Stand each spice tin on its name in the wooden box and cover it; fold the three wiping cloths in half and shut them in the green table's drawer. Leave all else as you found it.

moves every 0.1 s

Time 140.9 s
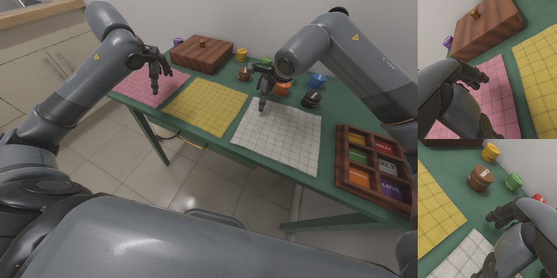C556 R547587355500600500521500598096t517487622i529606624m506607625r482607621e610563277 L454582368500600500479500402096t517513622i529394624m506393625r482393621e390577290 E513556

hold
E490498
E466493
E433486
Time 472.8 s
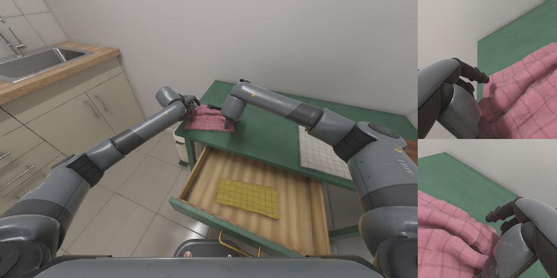C549 R528617387498597526546478586071t517487621i529605624m506544575r487540566e591568303 L477619400519597517478521405065t518508622i529395624m506456575r487459566e412589295 E500549

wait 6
R500501501
R500502501
R499503501
R500504501
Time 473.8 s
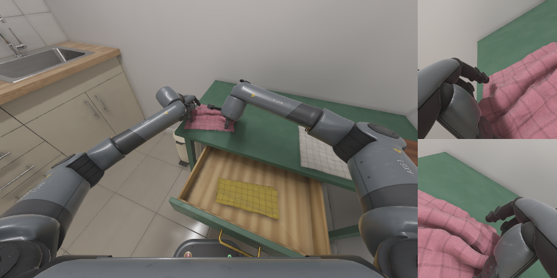C549 R528618388498597526546478586071t517487621i529605624m506544575r487540566e591568303 L477619400519597517478521405066t518508622i529395624m506456575r487459566e412589295 E500549

R500504501
R500504501
hold
R500504501
Rt501501500 L500505500
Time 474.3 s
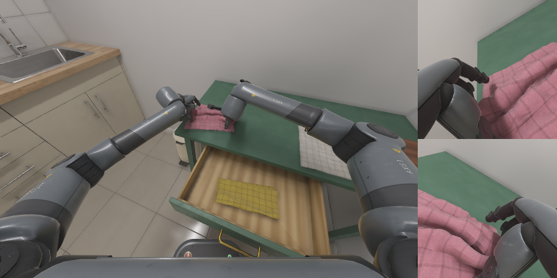C549 R528618388498597526546478586072t516487621i529605624m506544575r487540566e591568303 L477619400519597518478522405065t518508622i529395624m506456575r487459566e412589295 E500549

hold
hold
Rt501502500
Rt502503501
Rt502504501
Rt502505502
Rt502507502
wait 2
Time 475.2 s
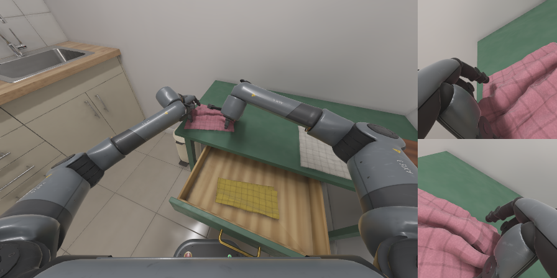C549 R527618388497597525546479586069t517489622i529605624m506544575r487540566e591568303 L477619400519597518478522405065t518507622i529395624m506456575r487459566e412589295 E500549

Rt502505501
Rt502503500
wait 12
Lt501501500
hold
hold
Rt501502501
hold
hold
hold
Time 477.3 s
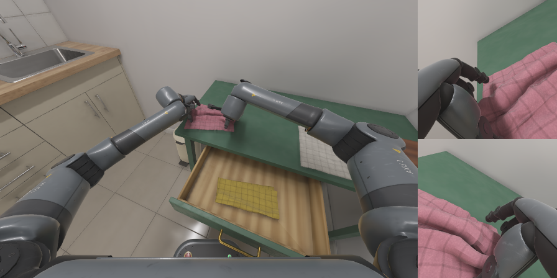C549 R527618388498597525546479586069t517489622i529605624m506544575r487540566e591568303 L477619400519597518478521405065t518507622i529395624m506456575r487459566e412589295 E500549

hold
hold
hold
Rt500504501
hold
Rt500503500
Lt500501500
hold
Rt501503501
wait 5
